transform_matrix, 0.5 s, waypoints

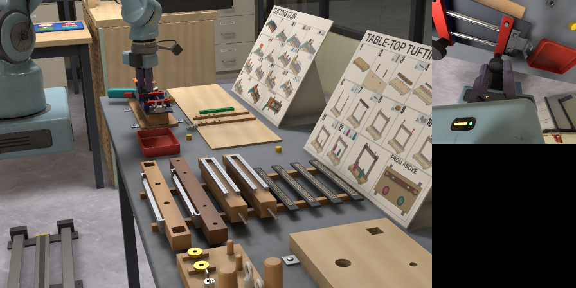R 391 107 863, 1 0 -100, 48 -88 0, 25. Base. Camera 177 -1373 1218, 24 91 -33, 96 -27 -4
matrix: 0.875 0.484 0.007 0.391 0.484 -0.875 0.003 0.107 0.007 0.000 -1.000 0.863; gripper: 0.025
base: 0.000 0.000 0.000

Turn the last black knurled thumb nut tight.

matrix: 0.849 -0.529 0.002 0.377 -0.529 -0.849 0.000 0.107 0.002 -0.001 -1.000 0.862; gripper: 0.015
